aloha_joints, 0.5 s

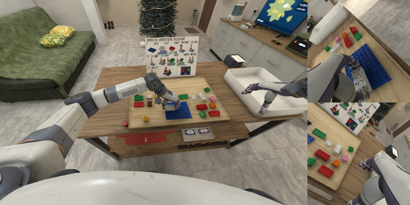R joints 81 94 -76 116 -96 58 -166, 472 -431 992, 0 0 -100, 98 18 0, 96, tips 15 -12 123, 21 106 124, 4 106 125, -13 107 122, -28 104 102. L joints 63 21 -74 92 76 -61 -18, 509 -59 846, -1 0 -100, -15 99 0, 57, tips 15 -12 125, 24 -84 125, 7 -84 125, -10 -42 56, -22 -42 51. Torso joints 659. Base. Head 5 51. Camera 126 6 1364, 62 6 -78, 9 -100 0
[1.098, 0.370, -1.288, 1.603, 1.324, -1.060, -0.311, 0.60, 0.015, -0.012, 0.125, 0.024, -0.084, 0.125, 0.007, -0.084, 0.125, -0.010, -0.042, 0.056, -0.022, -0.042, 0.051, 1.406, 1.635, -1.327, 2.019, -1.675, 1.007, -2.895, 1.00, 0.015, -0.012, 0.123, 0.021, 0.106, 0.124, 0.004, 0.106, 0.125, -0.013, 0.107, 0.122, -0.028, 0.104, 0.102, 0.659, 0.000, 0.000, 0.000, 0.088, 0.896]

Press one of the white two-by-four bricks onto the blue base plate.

[1.080, 0.358, -1.298, 1.591, 1.303, -1.039, -0.314, 0.44, 0.019, -0.053, 0.113, 0.022, -0.062, 0.122, 0.006, -0.061, 0.119, -0.011, -0.042, 0.056, -0.022, -0.042, 0.051, 1.406, 1.636, -1.327, 2.019, -1.674, 1.006, -2.895, 1.00, 0.015, -0.012, 0.123, 0.021, 0.106, 0.124, 0.004, 0.106, 0.125, -0.013, 0.107, 0.122, -0.028, 0.104, 0.102, 0.659, 0.000, 0.000, 0.000, 0.089, 0.896]
